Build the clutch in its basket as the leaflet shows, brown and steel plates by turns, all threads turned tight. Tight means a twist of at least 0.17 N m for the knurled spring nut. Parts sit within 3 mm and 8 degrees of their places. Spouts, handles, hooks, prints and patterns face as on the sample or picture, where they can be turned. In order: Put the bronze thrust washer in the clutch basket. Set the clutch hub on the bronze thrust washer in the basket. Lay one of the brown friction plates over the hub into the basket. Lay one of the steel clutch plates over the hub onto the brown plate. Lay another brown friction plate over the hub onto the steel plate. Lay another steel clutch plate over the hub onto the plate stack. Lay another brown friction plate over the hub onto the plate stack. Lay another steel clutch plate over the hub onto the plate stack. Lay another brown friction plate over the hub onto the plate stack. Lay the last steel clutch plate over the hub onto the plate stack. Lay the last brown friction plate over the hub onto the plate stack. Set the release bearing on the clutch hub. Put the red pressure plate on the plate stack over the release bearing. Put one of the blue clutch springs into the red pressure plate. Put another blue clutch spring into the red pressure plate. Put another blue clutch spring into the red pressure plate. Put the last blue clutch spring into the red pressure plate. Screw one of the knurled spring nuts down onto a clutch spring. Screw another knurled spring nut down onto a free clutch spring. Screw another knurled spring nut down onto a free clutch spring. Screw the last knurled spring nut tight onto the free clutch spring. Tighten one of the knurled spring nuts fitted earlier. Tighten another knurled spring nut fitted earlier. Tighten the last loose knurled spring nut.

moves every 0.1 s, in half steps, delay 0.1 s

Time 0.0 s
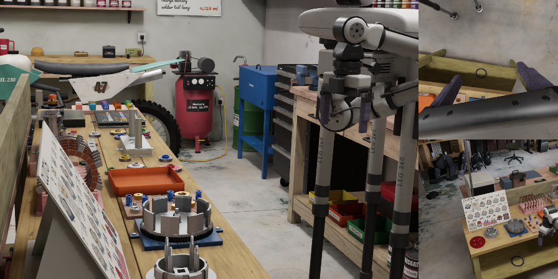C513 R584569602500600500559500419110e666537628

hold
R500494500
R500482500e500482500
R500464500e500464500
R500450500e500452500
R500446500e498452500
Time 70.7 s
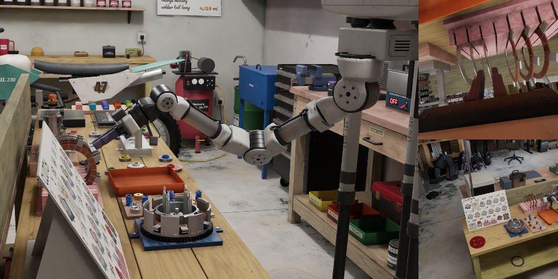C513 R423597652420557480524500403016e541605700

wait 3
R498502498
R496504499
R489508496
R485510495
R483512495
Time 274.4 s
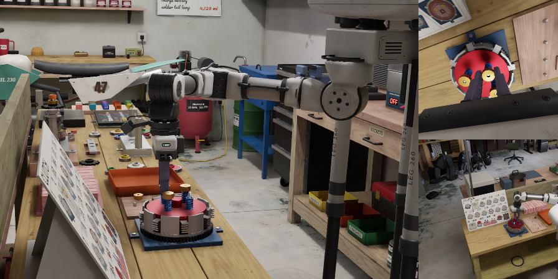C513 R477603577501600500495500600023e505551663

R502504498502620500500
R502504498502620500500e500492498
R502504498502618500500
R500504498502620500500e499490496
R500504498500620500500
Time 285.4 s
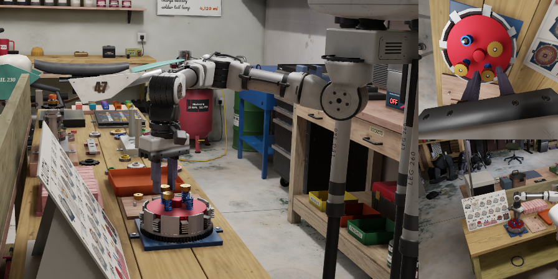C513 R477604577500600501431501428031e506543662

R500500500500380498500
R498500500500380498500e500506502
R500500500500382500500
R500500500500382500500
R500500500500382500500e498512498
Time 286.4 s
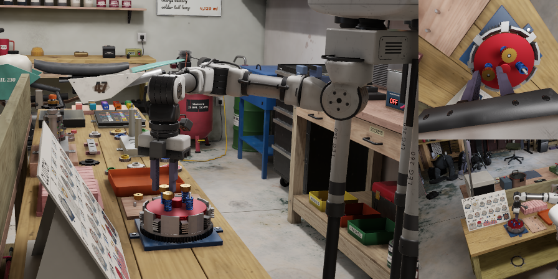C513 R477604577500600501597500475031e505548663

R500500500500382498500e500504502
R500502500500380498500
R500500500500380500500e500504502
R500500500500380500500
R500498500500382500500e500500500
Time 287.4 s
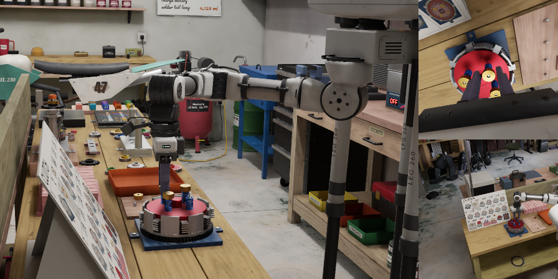C513 R477604577500600501475499597031e505552662

R500500500500382498500e500500500
R500500500498388500500
R500500500498426500500
R500500502500470500500
hold
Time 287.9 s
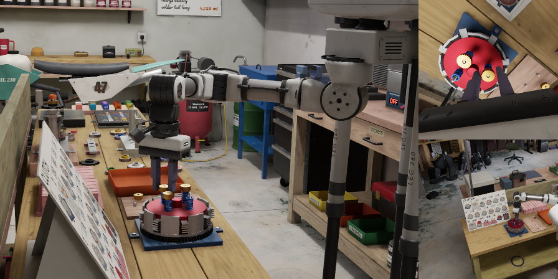C513 R477604577501600501411500546031e505553663

R500500500500500500469
hold
hold
hold
hold
hold
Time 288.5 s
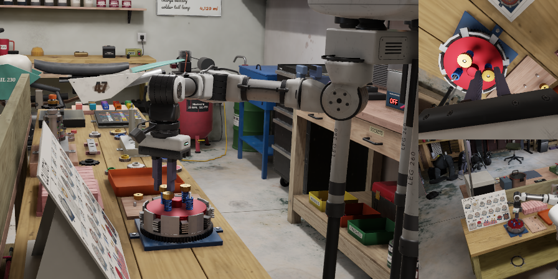C513 R477604577501600501411500545023e505553662

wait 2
R500500500500546500500e500490498
R500500500500592500500
R500500500500618500500
R500500500502620500500e500498500
R500500500502620500500
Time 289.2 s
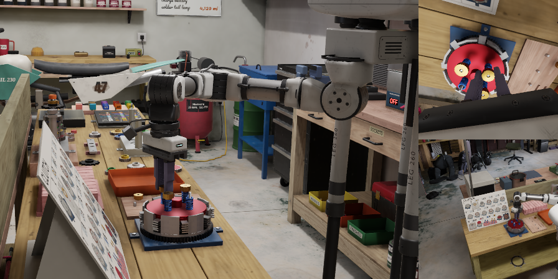C513 R477604577501600500444500583023e505552663

R500500500502618500500e500490498
R500500500502618502500
R500500500502618502500e499488496
R500500498500620500500
R500500498500620500500e499490496
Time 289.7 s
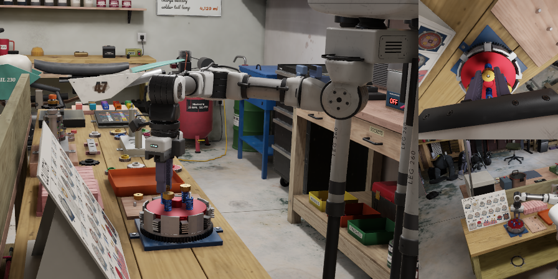C513 R477604577500600501543499590023e505551663

R500500498500620500500
R500502498500618500500e499490496
R500502498500618500500
R500500498500620500500e499492496
R500500498500620500500
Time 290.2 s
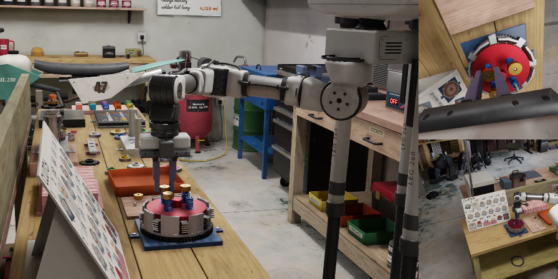C513 R477604577501600501600499509023e505549663

R498502498500620500500e499492496
R498502498500618500500
R498502498500620500500e499488496
R498500498500620502500
R498500498500620502500e502484500
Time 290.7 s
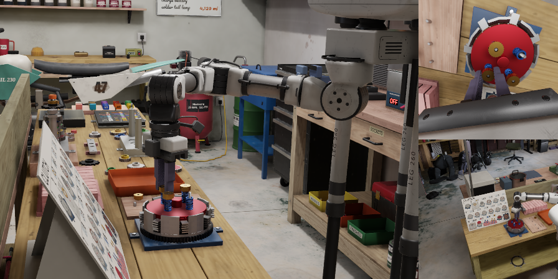C513 R477604577501600501558500418023e505547663

R498502498500618502500
R498502498500618500500e502486500
R498500498500620500500
R498500498502620500500
R498500500502620500500e499490496
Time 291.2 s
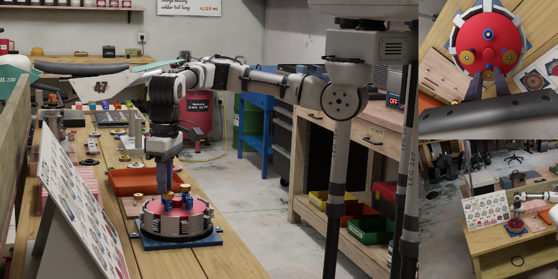C513 R477604577501600500459501409023e506544663

R498500500502620500500
R498502500500620502500e502482498
R498502500500612500510
R498500500500572500508
R498500500502530500500
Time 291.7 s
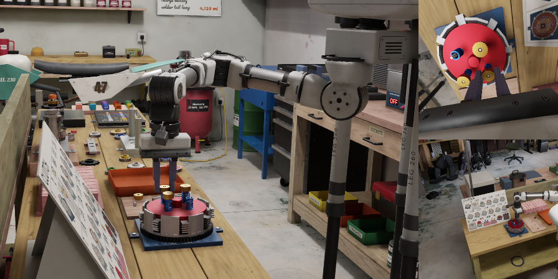C513 R477604577500600500401501488023e506541663

hold
hold
hold
hold
hold
R500500500500466500500e500500500
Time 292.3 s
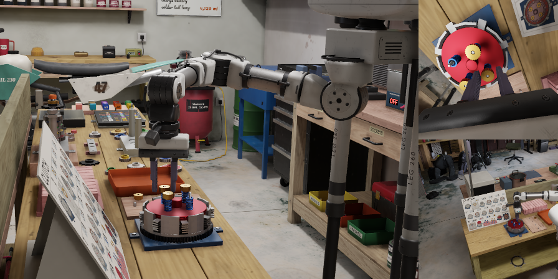C513 R477604577501600501400501501031e506541662

R500500500500432500500
R500500500500412500500e498510500
R500502500500412498500
R500500500500412498500e501506504
R502502500500416500500
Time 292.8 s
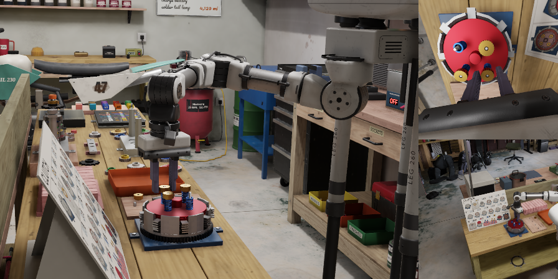C513 R477604577501600501413501450031e506543662

R500500500500444500500
hold
hold
R500500500500500500469
hold
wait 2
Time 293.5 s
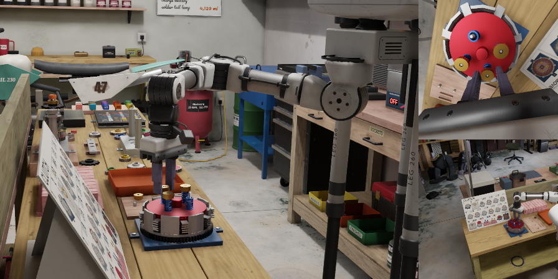C513 R477604577501600501440501420031e506544662

hold
hold
hold
hold
R500500498500536500500
R500500498500570500500e502486502
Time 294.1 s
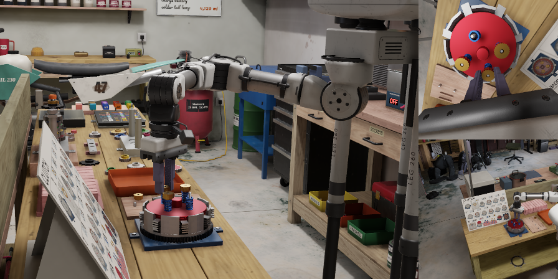C513 R477604577501600501439501421023e506544662

R500500498500590500500
R500500498500590502500
R500500498500590502500
R500500498500584500510e502486500
R500500498500556500508
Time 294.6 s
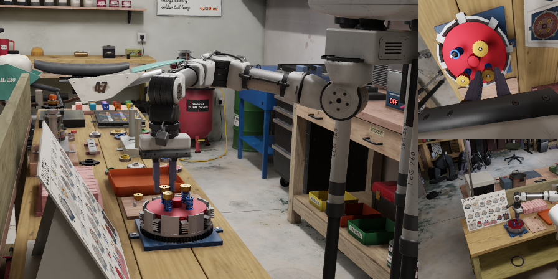C513 R477604577501600501401501485023e506542662

R500500498500524502500
hold
R498500500500500500500
hold
R500500500
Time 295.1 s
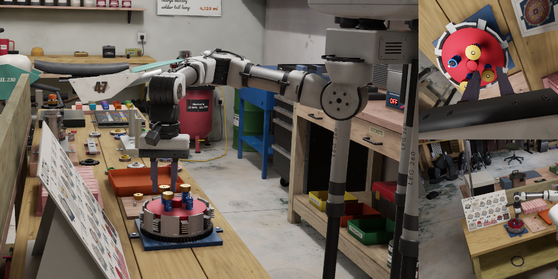C513 R477604577501600501400501502031e506540662

hold
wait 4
R500500500500454500500
R500500500500408500500
R500500500500384500500e498514500
R500500500500382500500
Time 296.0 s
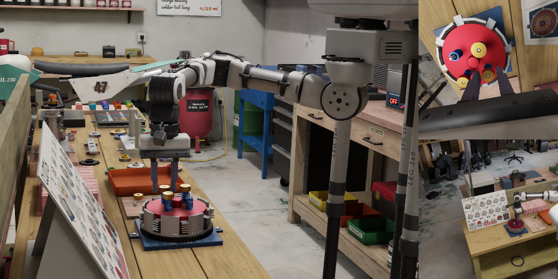C513 R477604577501600501404501472031e506542662

R500500500500382500500e498510498
R500500500500382498500
R498500500500382498500e500506502
R500500500500382500500
R500500500500382500500
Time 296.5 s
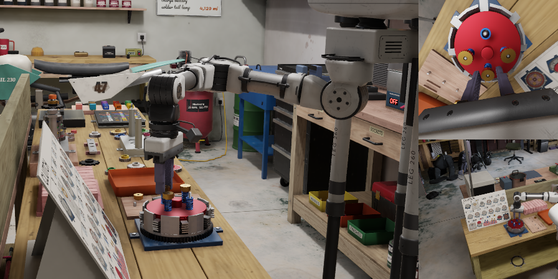C513 R477604577501600501474501403031e506545662

R500498500500382500500e498512498
R500502500500382498500e500504502
R500500500500382500500
R500500500500382500500e500506502
R500498500500382500500
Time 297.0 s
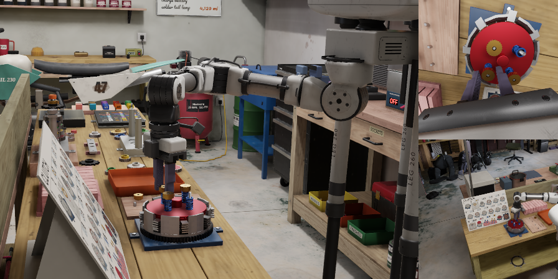C513 R477604577501600501569500428031e505547663

R500500500500382500500e500504502
R500502500500380500500
R500500500500380500500e500504502
R500500500500382498500
R500500500500382500500e500504502
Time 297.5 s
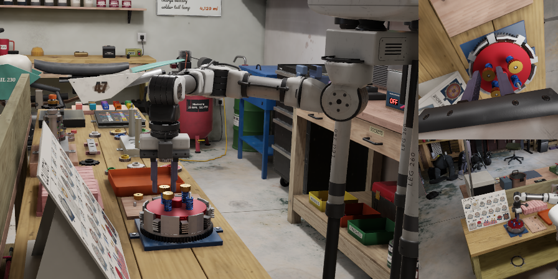C513 R477604577500600501597499523031e505549663

R500500500500390500500
R500492500500426500500
R500482500500468500500
R497466507500488500500
R493456518500490500506e507472513
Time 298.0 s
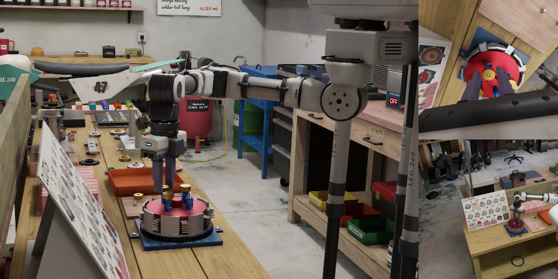C513 R477603577501600501556499583031e505550662

R484468542500490500500
R474492562500492500500
R466516583500492500500
R461526590500494500500e529518559
R460532594500496500500e533516561
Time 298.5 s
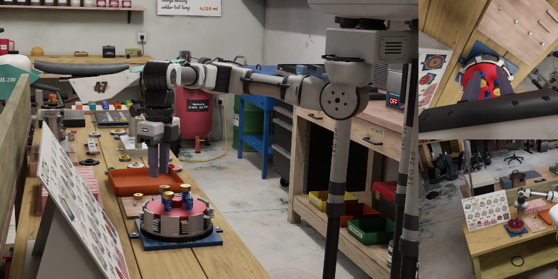C513 R472598589501600501549499587031e509548671

R460532594500496500500e531516553
R462532594500496500500e533516550
R462530594500496500500e532514547
R462532592500494500500
R464532583500494500500
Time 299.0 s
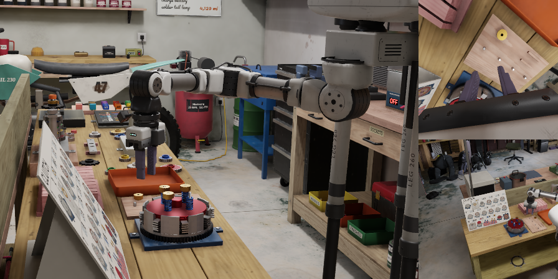C513 R463606612501600500546499589037e517553684

R474538562500492500500
R484538540500492502500
R492532520500492502500
R497522507
R500510500500498500500
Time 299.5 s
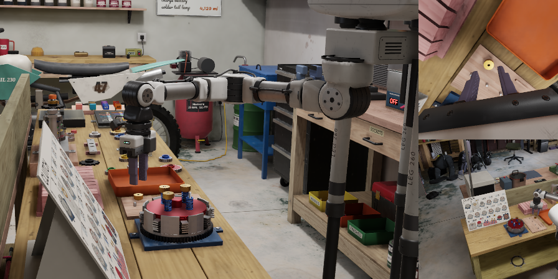C513 R457615627501600500540500592037e521558690

hold
hold
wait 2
R500508500e500498500
R500518500e500500500
R500528500
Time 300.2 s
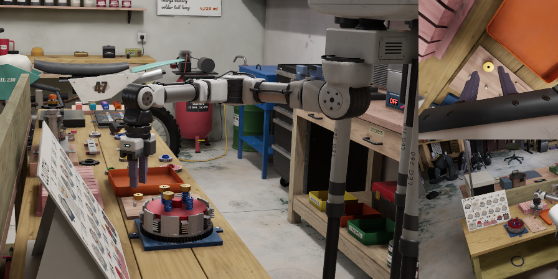C513 R457616627501600500539500592037e521559690

R500534498
R500532500
R500526500
R500518500
R500512500
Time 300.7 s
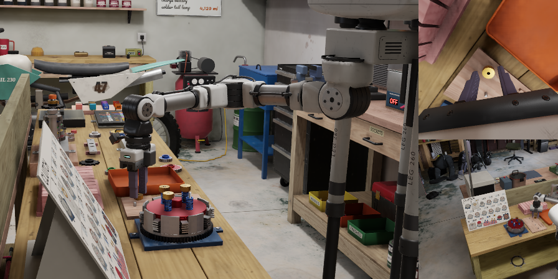C513 R457624627501600500539500592037e522562690

hold
hold
R500500500502500500463
hold
hold
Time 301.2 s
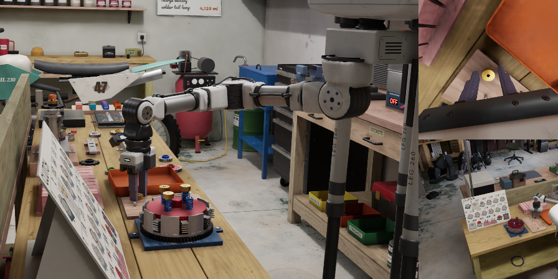C513 R457625627501600501539499592037e522563689

hold
hold
hold
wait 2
R500492500500498500500
R500482500500496500500
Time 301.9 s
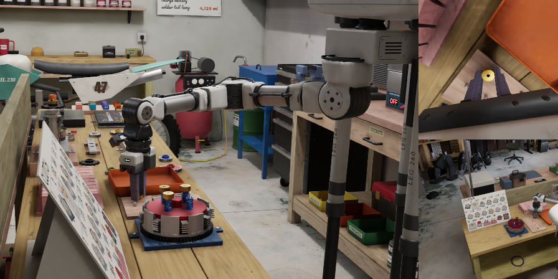C513 R457625627501600501539499592023e521563689

R500456500500490500500
R502434498500482500500e501464504
R506422491500472500500e498456500
R512426479500464500500e495462497
R521446463500460500500e492472489
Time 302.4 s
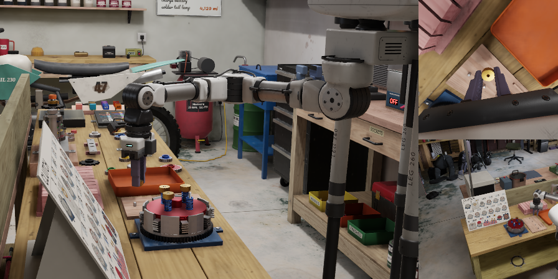C513 R457614626500600501527499596023e521556690

R530470449500460500500e489484486
R537484441500460498500e486490482
R537484439500460498500
R537486439500462500500
R537488441500462500500
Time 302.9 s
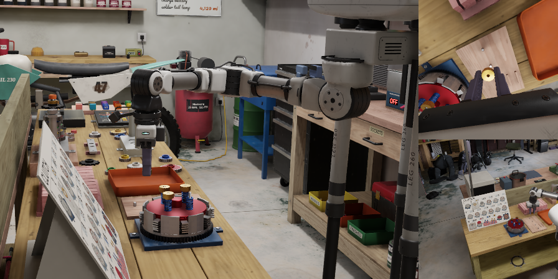C513 R464605614501600501492499600023e518552686

R535488442498460500500
R535486442498460498500e482490473
R537486439500460498500
R537486439500462500500
R537486439500462500500
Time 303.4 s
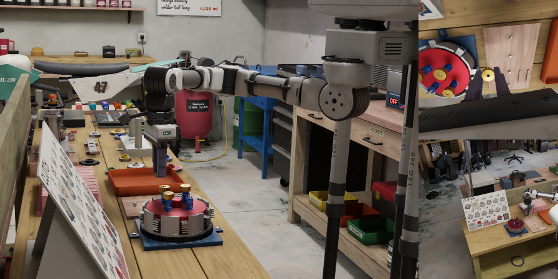C513 R473601599501600500459500591023e514550679

R535486442500462500500
R537486439500460500500e480488463
R537486439500460500500
R537486439500460500500
R537488441498460498500
